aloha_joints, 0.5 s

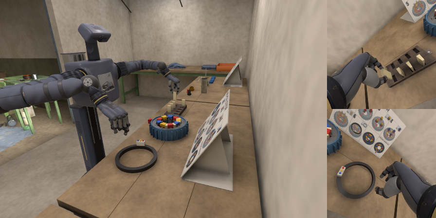R joints 119 88 -112 129 70 -68 45, 450 -350 167, 0 0 -100, 100 0 0, 18, tips 15 23 124, 15 70 126, 7 44 74, -10 41 66, -21 39 59. L joints 108 93 -106 129 67 -60 39, 447 370 140, 4 0 -100, -100 4 -4, 10, tips 15 -29 124, 16 -65 125, 7 -43 68, -10 -40 60, -21 -40 54. Torso joints 624. Base. Camera 861 -870 505, -36 86 -36, 93 37 -4
[1.882, 1.625, -1.850, 2.249, 1.165, -1.045, 0.688, 0.10, 0.015, -0.029, 0.124, 0.016, -0.065, 0.125, 0.007, -0.043, 0.068, -0.010, -0.040, 0.060, -0.021, -0.040, 0.054, 2.078, 1.534, -1.948, 2.257, 1.220, -1.182, 0.791, 0.19, 0.015, 0.023, 0.124, 0.015, 0.070, 0.126, 0.007, 0.044, 0.074, -0.010, 0.041, 0.066, -0.021, 0.039, 0.059, 0.624, 0.000, 0.000, 0.000]

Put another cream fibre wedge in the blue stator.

[1.902, 1.550, -1.735, 2.299, 1.623, -1.006, 0.094, 0.00, 0.016, -0.043, 0.120, 0.017, -0.050, 0.121, 0.007, -0.044, 0.063, -0.010, -0.041, 0.057, -0.021, -0.041, 0.052, 2.077, 1.534, -1.948, 2.256, 1.220, -1.181, 0.791, 0.19, 0.015, 0.024, 0.125, 0.015, 0.069, 0.126, 0.006, 0.044, 0.074, -0.010, 0.041, 0.065, -0.022, 0.039, 0.059, 0.624, 0.000, 0.000, 0.000]
